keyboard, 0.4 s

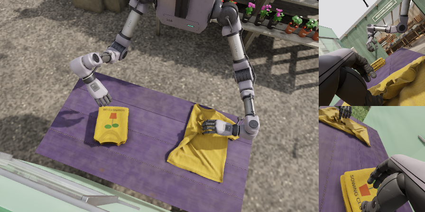R -278 978 487, 5 100 -4, 65 -7 -76, 36, tips 15 21 124, 23 73 125, 5 72 125, -13 73 122, -34 74 110. L 286 1087 364, -66 74 13, 73 67 -14, 37, tips 15 -21 125, 23 -72 125, 5 -73 125, -13 -73 122, -34 -74 109. Base. Camera 1138, 1 91 41, 100 -1 0

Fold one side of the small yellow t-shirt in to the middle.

L> d10 r23 s5 k1 q1 l1 x1
